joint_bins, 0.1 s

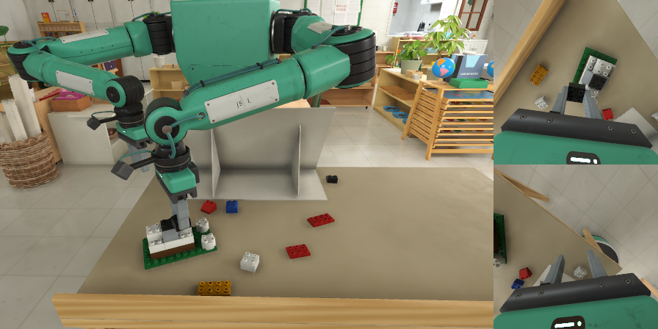R joints 80 43 -97 122 -104 82 110, 452 -150 848, -1 0 -100, -49 -87 0, 46. L joints 86 21 -102 80 88 -77 15, 656 77 850, 0 0 -100, -70 -71 -1, 30. Torso joints 613. Base. Camera 1081 336 1211, -86 -23 -45, -25 97 -1

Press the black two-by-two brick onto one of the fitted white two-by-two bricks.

129 128 128 128 129 128 128 106 129 120 129 123 130 127 122 40 126 128 128 128
